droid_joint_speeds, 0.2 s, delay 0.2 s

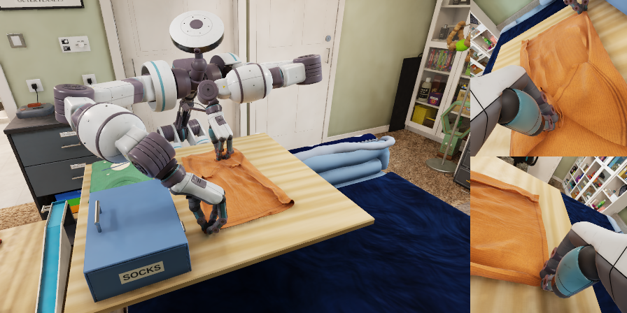R joints -40 129 71 72 125 -55 -44, 902 -343 881, 1 0 -100, 58 81 0, 0, tips 21 48 154, 30 62 155, 6 63 153. L joints 138 18 -95 125 67 -96 112, 569 -121 883, -6 -1 -100, -99 -8 6, 0, tips 19 -53 154, 31 -60 154, 5 -64 155. Torso joints 269. Base. Camera 1467 -595 1407, -76 46 -46, 53 85 -2

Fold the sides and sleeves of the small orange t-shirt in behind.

[0.01, 0.01, 0.00, -0.01, 0.00, -0.02, 0.01, 1.00, 0.000, 0.000, 0.000, 0.000, 0.000, 0.000, 0.002, 0.002, 0.005, 0.01, 0.02, 0.01, 0.01, 0.01, 0.00, -0.01, 1.00, 0.000, 0.000, 0.000, 0.000, 0.000, 0.000, 0.000, 0.000, 0.000, 0.000, 0.000, 0.000, 0.00]
